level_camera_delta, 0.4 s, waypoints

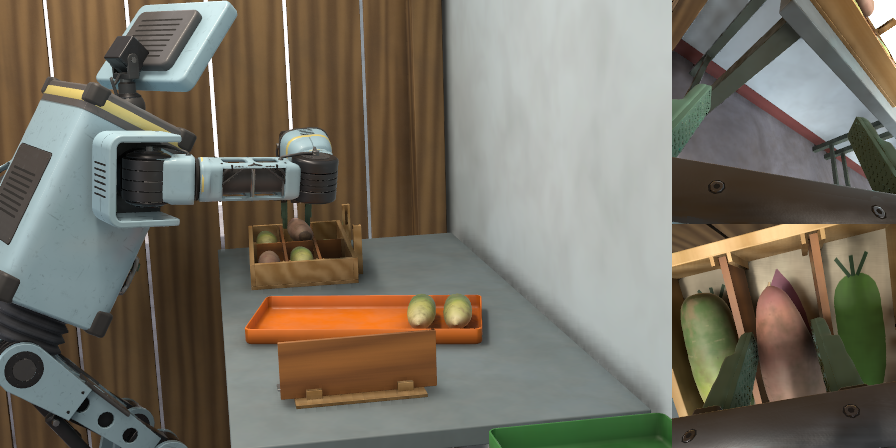R -120 510 2410, -6 95 30, 99 3 11, 43. L -535 591 2450, 96 27 -10, 7 -56 -83, 110. Base. Camera 585, -1 21 98, 100 5 0

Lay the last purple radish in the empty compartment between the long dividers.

R498496512503503504490 L500500501 B500500500
